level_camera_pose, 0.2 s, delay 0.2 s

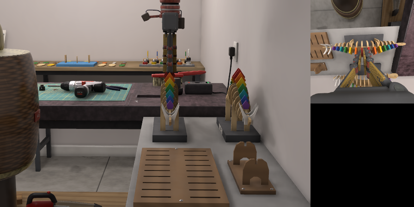R 49 174 1524, 0 100 0, 2 0 100, 5. Camera 382, 0 19 98, 100 0 0
R512543631500600500502500600005

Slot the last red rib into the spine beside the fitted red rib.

R512545631500600500502500600020
